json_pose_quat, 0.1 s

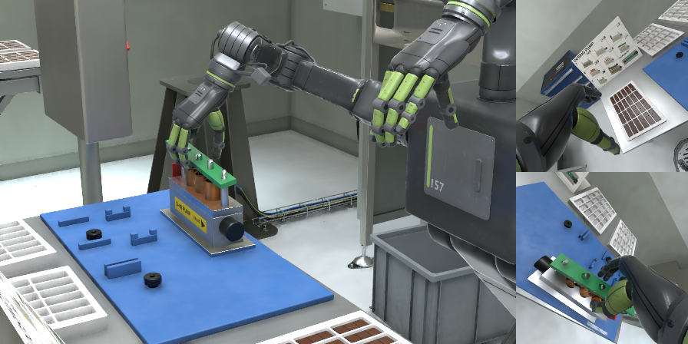R 417 -343 161, -11 -15 -98, 99 5 -11, 48, tips 15 15 124, 24 79 126, 7 78 125, -10 40 66, -21 39 60. L 371 208 343, 0 0 -100, -100 0 0, 96, tips 15 12 123, 21 -106 124, 4 -106 125, -13 -107 122, -28 -104 102. Base. Camera 1031 991 625, -46 -83 -32, -87 49 -1
{"right": {"position": [0.417, -0.343, 0.161], "rotation": [0.012, 0.684, 0.724, -0.089], "gripper": 0.048, "thumb": [0.015, 0.015, 0.124], "index": [0.024, 0.079, 0.126], "middle": [0.007, 0.078, 0.125], "ring": [-0.010, 0.040, 0.066], "little": [-0.021, 0.039, 0.060]}, "left": {"position": [0.371, 0.208, 0.343], "rotation": [0.000, 0.708, -0.707, 0.000], "gripper": 0.096, "thumb": [0.015, 0.012, 0.123], "index": [0.021, -0.106, 0.124], "middle": [0.004, -0.106, 0.125], "ring": [-0.013, -0.107, 0.122], "little": [-0.028, -0.104, 0.102]}, "base": [0.000, 0.000, 0.000]}

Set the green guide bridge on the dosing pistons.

{"right": {"position": [0.417, -0.344, 0.161], "gripper": 0.041, "thumb": [0.015, 0.019, 0.124], "index": [0.024, 0.074, 0.126], "middle": [0.007, 0.073, 0.125]}}
